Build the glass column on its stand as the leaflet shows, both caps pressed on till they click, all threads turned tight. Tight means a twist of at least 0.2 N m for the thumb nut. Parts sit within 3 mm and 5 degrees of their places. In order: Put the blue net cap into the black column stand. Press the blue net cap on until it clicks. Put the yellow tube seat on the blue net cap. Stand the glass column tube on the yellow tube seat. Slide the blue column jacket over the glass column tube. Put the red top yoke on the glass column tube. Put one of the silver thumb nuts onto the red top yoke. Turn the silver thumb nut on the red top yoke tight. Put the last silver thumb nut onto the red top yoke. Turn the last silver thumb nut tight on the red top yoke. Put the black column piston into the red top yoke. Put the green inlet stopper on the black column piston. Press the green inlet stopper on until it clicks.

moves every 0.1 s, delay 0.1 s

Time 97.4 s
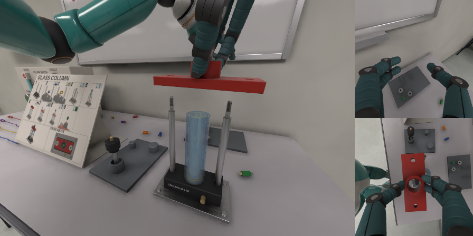C521 R509497294472594518541495591032t500476645i512523646m488527647e581462236 L537488362571553547556499417054t500536645i512465646m488465647e425483334 E546521

R488501503499496499500
R497501501500499500500
R500500500
hold
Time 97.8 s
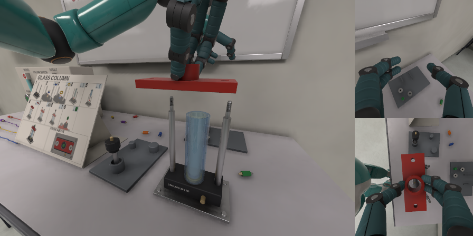C521 R504498296472595515536496593032t500476645i512523646m488527647e574461240 L537488362571553547555499417054t500536645i512465646m488465647e425483334 E546521

hold
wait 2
R506502508
R511504516499500499500
R514505519498501499500
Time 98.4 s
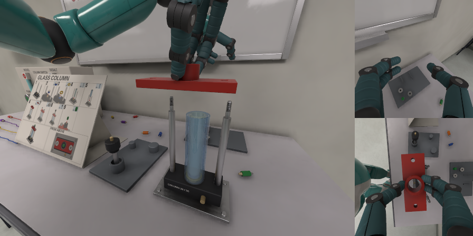C521 R505498297472595515536496593032t500476645i512523646m488527647e575462240 L537488362571553547555499417054t500536645i512465646m488465647e425483334 E546521

R513504518e496498502
R511506514
R507508509500500500500
R503510505
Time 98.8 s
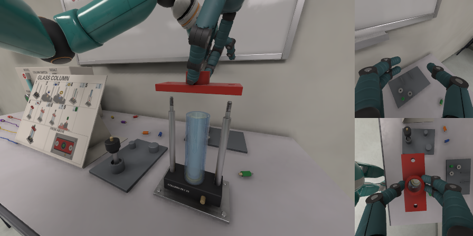C521 R510500304473595514537497593032t500476645i512523646m488527647e573462241 L537488362571553547555499417054t500536645i512465646m488465647e425483334 E546521

R500509502
R500508500
R500507499
R500504499
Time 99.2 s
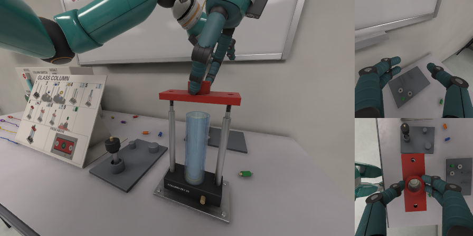C521 R511505305473595513537497593032t500476645i512523646m488527647e573465241 L537488362571553547555499417054t500536645i512465646m488465647e425483334 E546521

hold
R500500500
hold
R500501500
R500505500
R500510500
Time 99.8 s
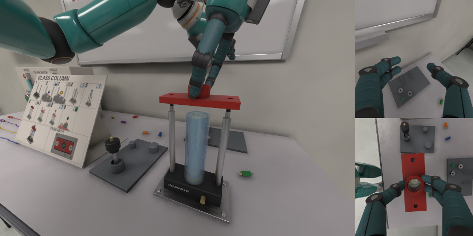C521 R511506305473595514537497593032t500476645i512523646m488527647e573466241 L537488362571553547555499417054t500536645i512465646m488465647e425483334 E546521

R500511500
R500510500
R500508500
R500506500
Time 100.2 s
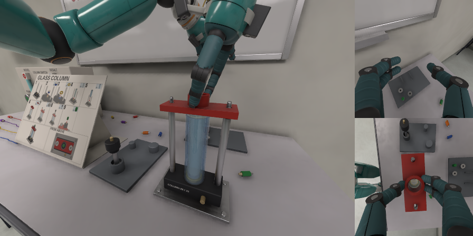C521 R511510305473595514537497593032t500476645i512523646m488527647e573468241 L537488362571553547555499417054t500536645i512465646m488465647e425483334 E546521

R500503500
hold
R500502500
hold
Rt500518494i500485495m500479492
Rt500506499i500495499m500493498
Rt500499500i500501500m500501500
Rt500498500i500502500m500502500
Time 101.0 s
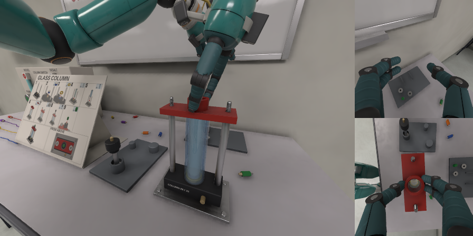C521 R511511305473595514537497593033t500475645i512524646m488527647e573469241 L537488362571553547555499417054t500536645i512465646m488465647e425484334 E546521

Rt500497500i500503500m500504500
Rt500496500i500504500m500505500
Rt500494500i500507500m500508500
Ri500505500m500507500
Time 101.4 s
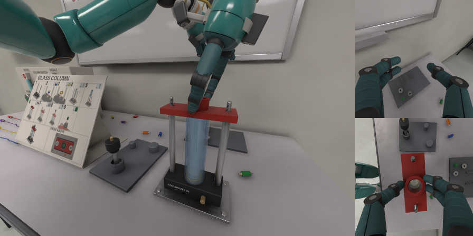C521 R511512305473595514537497593041t500471646i512528646m488531646e573469241 L537488362571553547555499417054t500536645i512465646m488465647e425483334 E546521

Rm500504500
Rm500499500
Rt500499500m500497500
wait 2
R500489500 L498513503497499505500t500495500i500504500m500505500
R500477500m500499500 L495526505493499510500
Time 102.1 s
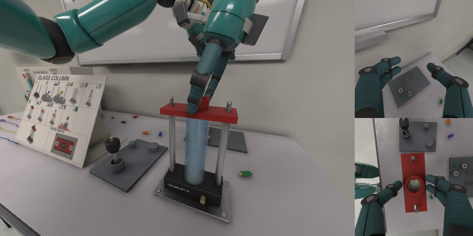C521 R511512305473595514537497593048t500467645i512532646m488533647e573469241 L537488362571553547555499417054t500536645i512465646m488465647e425483334 E546521

R502466499500501500500 L492539508489498515500t500495500i500505500m500505500
R507462497501503500500 L491546510487498518500t500495500i500504500m500505500
R525471491504509501500e523485483 L491549511486498519500i500504500m500504500
R542485484507516503500e542496468 L492546510487498517500t500496499i500502500
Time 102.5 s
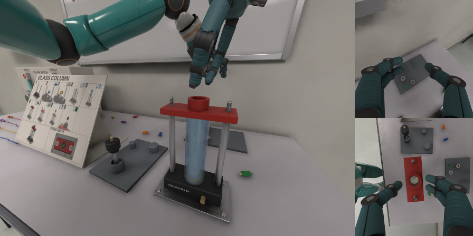C521 R513497304473595516540496591048t500467645i512532646m488532647e577460238 L533507366554575537558499418043t500530646i512470646m488471647e431485335 E546521

R552494480508519504500 L494539508489498515500t500499500i500502500
R553496479509520503500 L494533507491498513500t500497499m500502499
R552496480509520503500 L492537508490498515500t500500501m500501500
R551497480509520503500 L491546510488498517500
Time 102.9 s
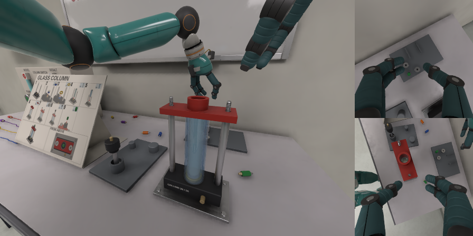C521 R532494297476591533562489578048t500467645i512532646m488532647e592462224 L530522369538589526560498420038t500528645i512472646m488473646e437487336 E546521

R552498480509520503500 L492549511487498518500t500501500
R552498480508520503500 L493547511487497518500
R552497480509520503500e520504447 L494537508490498515500
R551497480509520503500 L495526506494499510500
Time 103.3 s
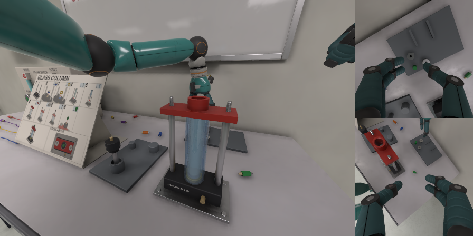C521 R558493288486584553585483550048t500467645i512532646m488532647e607467196 L526545373510599507563499423038t500528645i512472646m488473647e454492335 E546521

R550496480509520503500 L497512503497499505500
R551497480509520503500
R552497481509520503500
R552498481508520503500
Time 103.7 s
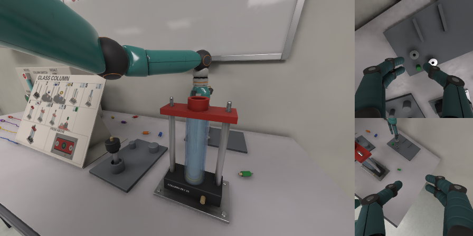C521 R580491279501575566596482520048t500467645i512532646m488532647e611469175 L524549374503600502564500423038t500528645i512472646m488473647e458493334 E546521

R551498481508520503500
R551497481509520503500e497498459
R551497480509520503500e495496462
R551497480509520502500e494498467
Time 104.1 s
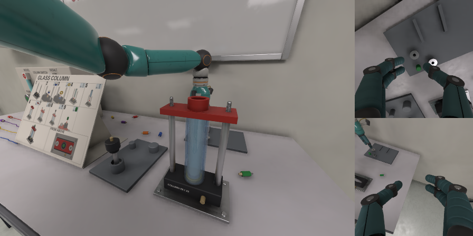C521 R603490271518567572598486489048t500467645i512532646m488532647e610468157 L524549374503600503564500423038t500528645i512472646m488473647e458493335 E546521

R551497481509521502500e494500472
R551498482509520503500e494499477
R549498482509519503500
R546497483508519502500
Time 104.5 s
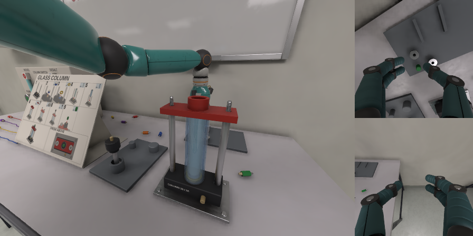C521 R625488263537558572591493459048t500467645i512532646m488532647e607468147 L524549374503600503564500423038t500528645i512472646m488473647e458493335 E546521

R535498487506515502500
R524499492505510501500
R512500496
R504500498
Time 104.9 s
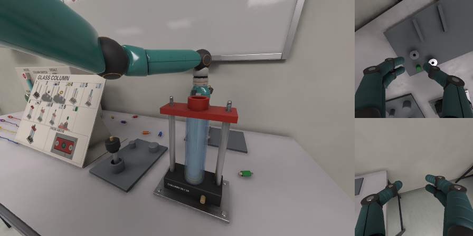C521 R639487258549553569581500442048t500467645i512532646m488532647e606469145 L524549374503600503564500423038t500528645i512472646m488473647e458493335 E546521

hold
hold
L504510503
L508519505501500499500
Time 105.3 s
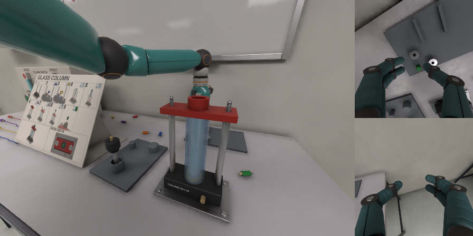C521 R639487258550553569581500442048t500467645i512532646m488532647e606469144 L525549374503600503564500423038t500528645i512472646m488473647e459493334 E546521

L507524503
L503523501
R499499500 L500519500
L499514500
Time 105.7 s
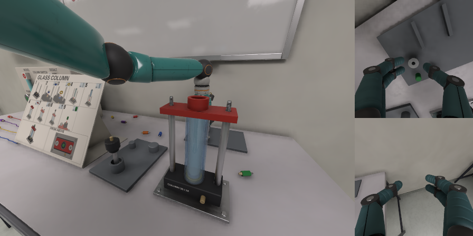C521 R639487258550553569581500442048t500467645i512532646m488532647e606469144 L527558375504600503564500423038t500528645i512472646m488473647e461496333 E546521

L500509500
hold
hold
hold
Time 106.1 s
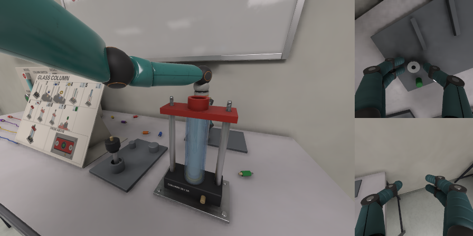C521 R639487258550553569581500442048t500467645i512532646m488532647e606469144 L527562375504600504564500423038t500528645i512472646m488473646e462498332 E546521

Lm500499500
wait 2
Lt500496500i500504500m500505500
hold
Lt500496500i500504500
Lt500496500i500504500m500505500
Lt500496500i500504500m500505500
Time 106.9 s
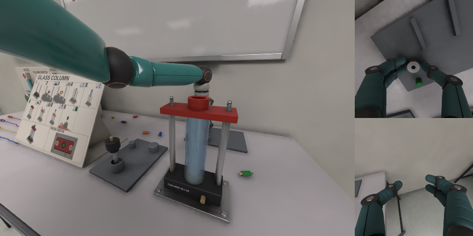C521 R639487258550553569581500442048t500467645i512532646m488532647e606469144 L527562375504600504564500423031t500524645i512476646m488477646e462498332 E546521

Lt500496500i500504500m500505500
L500500500t500496500i500504500m500505500
Lt500496500i500504500m500505500
Lt500501500i500504500m500505500
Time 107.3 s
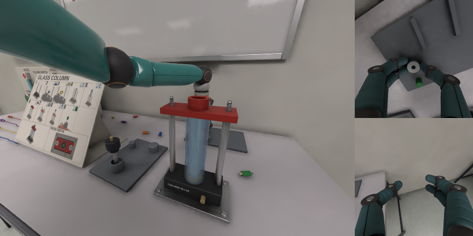C521 R639487258550553569581500442048t500467645i512532646m488532647e606469144 L527562375504600504564500423022t500520645i512480646m488481647e462498332 E546521

Li500504500m500500499
Li500504500m500500499
Li500504500
Li500504500
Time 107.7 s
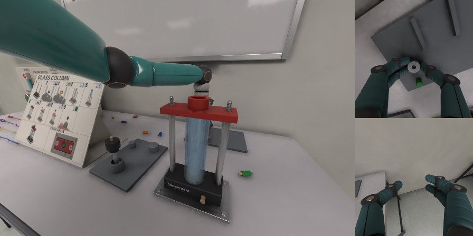C521 R639487258549553569581500442048t500467645i512532646m488532647e606469144 L527562375504600504564500423021t500521645i512485646m488482646e462498332 E546521

Li500499500
Lt500495499i500502499m500504499
Lt500492497i500504498m500505498
Lt500493498
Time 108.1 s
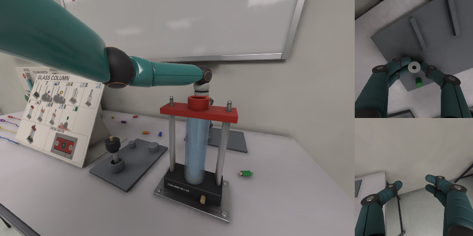C521 R639487258550553569581500442048t500467645i512532646m488532647e606469144 L527562375504600504564500423019t500520645i512486646m488482646e462498332 E546521

Lt500493498i500506498m500505499
Lt500492498i500507498m500507499
Lt500490497i500508497m500508498
hold
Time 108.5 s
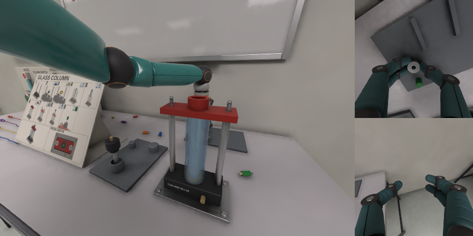C521 R639487258550553569581500442048t500467645i512532646m488532647e606469144 L527562375504600504564500423017t500519645i512487646m488483646e462498332 E546521

L500493500i500508497m500508497e499493502
L499481498
L499469496
L497463492499501500500
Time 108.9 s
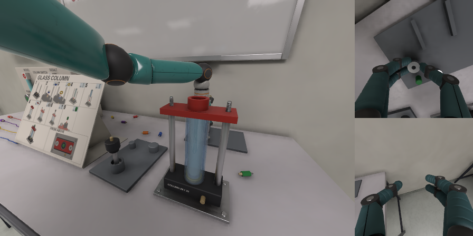C521 R639487258550553569581499442048t500467645i512532646m488532647e606469144 L526557374504600504564500423017t500519645i512487646m488483646e460495333 E546521

L498455489499502500500
L498451486500503501500
L499449483500503501500t500488496i500509497m500509497
L499447482499503500500t500487495i500511496m500511496
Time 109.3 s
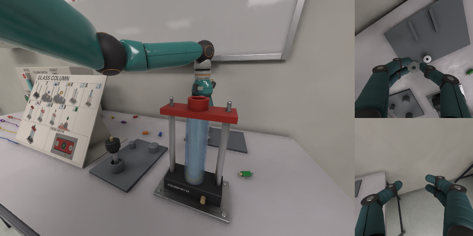C521 R639487258549553569581500442048t500467645i512532646m488532647e606469144 L526538369504600503561500421017t500519645i512487646m488483646e456487336 E546521

L499446482500504500500t500485494i500512496m500512496e496474505
L499447482500504500500e495465505
L499449479499504500500e495459504
L498451475499505501500e494457502
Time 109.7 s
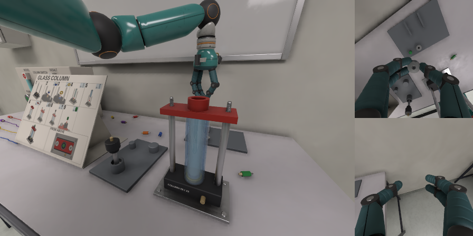C521 R639487258550553569581500442048t500467645i512532646m488532647e606469144 L526517362504600504558500418016t500519645i512487646m488484646e454478338 E546521

L498458467499507501500e492460500
L497468458500509500500e491468499
L497479450500510500500e491477498
L497490446499510500500e495488499
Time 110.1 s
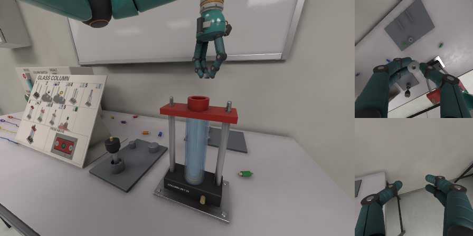C521 R639487258549553569581500442048t500467645i512532646m488532647e606469144 L524498346504600503547501412016t500519645i512487646m488484646e450459338 E546521

L497496445499510500500
L497500444499510500500
L498500445499509500500
L498500447499508500500
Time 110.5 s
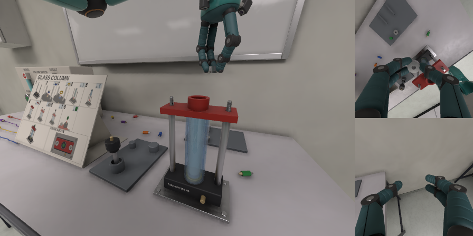C521 R639487258550553569581500442048t500467645i512532646m488532647e606469144 L523496322505600502534500406016t500519645i512487646m488484646e451458338 E546521

L498500455499506500500
L498500467499504500500
L499500480
L500500492500501500500
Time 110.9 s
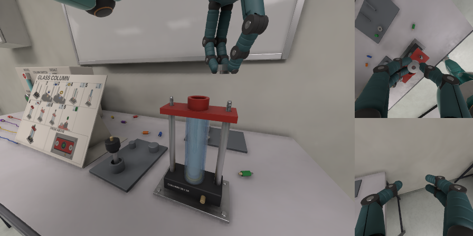C521 R639487258550553569581500442048t500467645i512532646m488532647e606469144 L522496304505600501526500403016t500519645i512487646m488484646e456457337 E546521

hold
hold
hold
hold
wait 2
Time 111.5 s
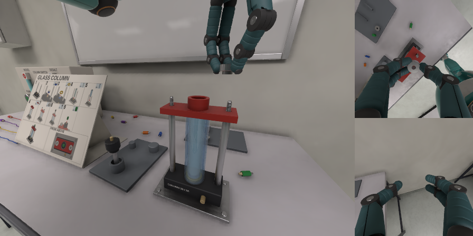C521 R639487258550553569581500442048t500467645i512532646m488532647e606469144 L522496303505600501526500403016t500519645i512487646m488484646e456457337 E546521

L503509497
L505519494
L505521494
L504517496
L502513498
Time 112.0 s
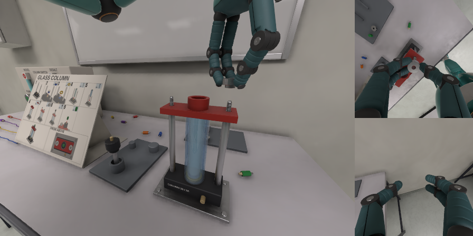C521 R639487258549553569581500442048t500467645i512532646m488532647e606469144 L524503301505600501526500403016t500519645i512487646m488484646e458461337 E546521

L500511499
L499510500
L500509500
L500508500
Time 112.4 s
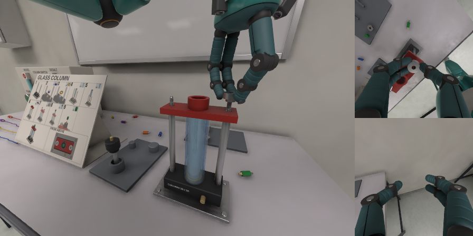C521 R639487258550553569581500442048t500467645i512532646m488532647e606469144 L524507301505600502526500403016t500518645i512487646m488484646e458463338 E546521

L500507500
L500504500
hold
hold
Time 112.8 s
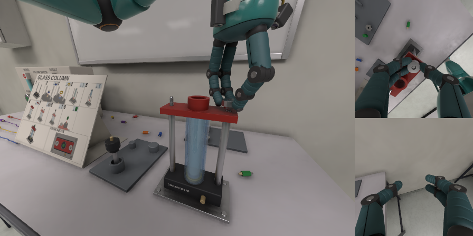C521 R639487258550553569581499442048t500467645i512532646m488532647e606469144 L524510301505600502526500403016t500518645i512487646m488484646e458465338 E546521

L501501499499524503500
L501501499499549505500
L501501499499559504500
L500501499500560502500e503502499
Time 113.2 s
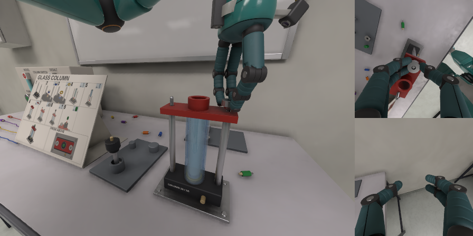C521 R639487258550553569581499442048t500467645i512532646m488532647e606469144 L524510301501600500481500402016t500518645i512487646m488484646e460466337 E546521

L499501499500560501500
L499501499499560500500
L499501499499560500500t500488495i500510496m500511496e499499501
L499501499499560500500t500486494i500511495m500512495e498492500
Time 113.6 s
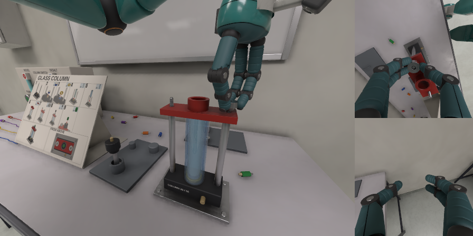C521 R639488258549553569581500442048t500467645i512532646m488532647e606469144 L524511301500600500418500443016t500519645i512488646m488484646e460467337 E546521

L499501499500560500500
L498500500500560500500i500511496
L498501500500560501500i500510496
L498500500500559501500
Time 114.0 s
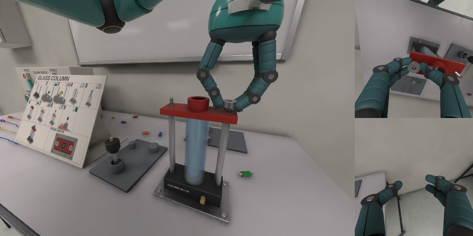C521 R639488258549553569581500442048t500467645i512532646m488532647e606469144 L524511301501600500404501528016t500519645i512488646m488484646e459466337 E546521

L499500501499560500500
L499501501499560500500e498498500
L499500501500560500500e497489500
L499500501500560500500
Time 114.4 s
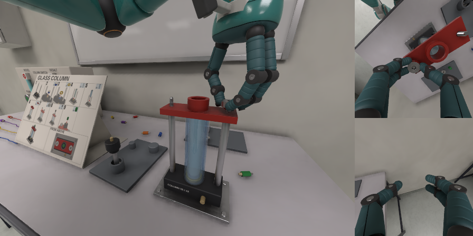C521 R639488258550553569581500442048t500467645i512532646m488532647e606469144 L524511301500600499470501596016t500519645i512488646m488484646e459466337 E546521

L500501502500560500500
L500501502500560500500
L500500501500559500500e501502500
L501500501500555500500
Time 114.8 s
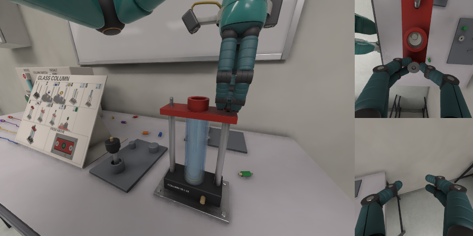C521 R639488258550553569581500442048t500467645i512532646m488532647e606469144 L524511301500600499555501583016t500519645i512488646m488484646e459467338 E546521

L500500501500535500500
L500500501500514500500t500491497i500507498m500508497
hold
Lt500489496i500508497m500510496
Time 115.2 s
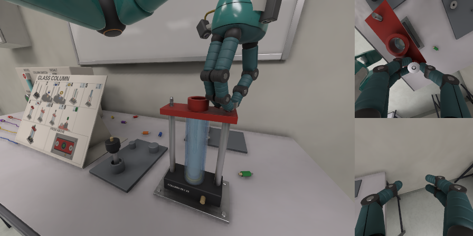C521 R639487258549553569581500442048t500467645i512532646m488532647e606469144 L524511302500600499585501553016t500519645i512487646m488484646e460468337 E546521

Lt500491497i500507497m500508497
L501499500t500497499i500502499m500503499
L502497500500496500500t500501500i500499500m500499500
L502496500500475500500t500502500i500498500m500498500
L501495500501453500500t500503500i500497500m500497500
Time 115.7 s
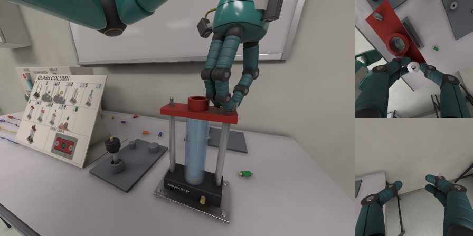C521 R639487258550553569581499442048t500467645i512532646m488532647e606469144 L524510301499600499581501558019t500520645i512485646m488482646e460467337 E546521

L500496500501442500500t500505500i500497500m500497500
L500497500500440499500t500503500m500497500
L500499500500440500500t500501500i500499500e497491500
L499500500500440500500t500499500
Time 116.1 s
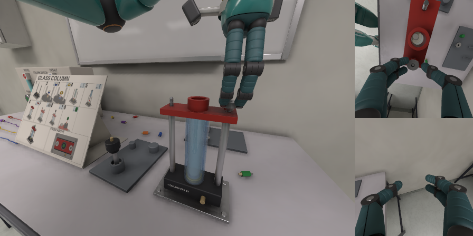C521 R639487258550553569581500442048t500467645i512532646m488532647e606469144 L524509302500600500511500599026t500524645i512482647m488479646e460465337 E546521

L499500499501440500500
L499500499501441500500
L500500499500441500500i500496500
L499500500500440500500t500501500i500495500m500499500
